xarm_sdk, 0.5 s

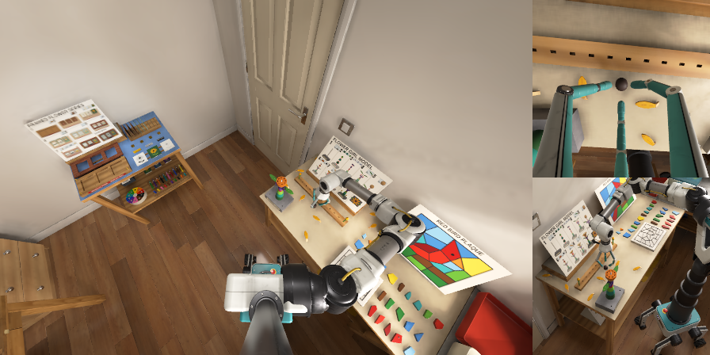R 484 -321 54, 0 0 -100, -97 -26 0, 42, tips 0 -27 200, 24 14 200, -24 14 200. Base. Camera 51 -9 1155, 49 1 -87, 2 -100 -1
arm.set_servo_cartesian([484.1, -320.8, 54.1, 179.9, 0.1, -74.8])
arm.set_gripper_position(204)
arm.move_thumb(0.0, -27.5, 199.7)
arm.move_index(23.8, 13.6, 199.8)
arm.move_middle(-23.7, 13.6, 199.8)
base.move(0.0, 0.0, 0.0)

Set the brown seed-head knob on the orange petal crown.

arm.set_servo_cartesian([483.9, -322.3, 15.1, 180.4, 0.0, -75.4])
arm.set_gripper_position(206)
arm.move_thumb(0.0, -27.9, 200.1)
arm.move_index(24.0, 13.8, 200.0)
arm.move_middle(-23.9, 13.9, 199.9)
base.move(0.0, -0.2, 0.0)
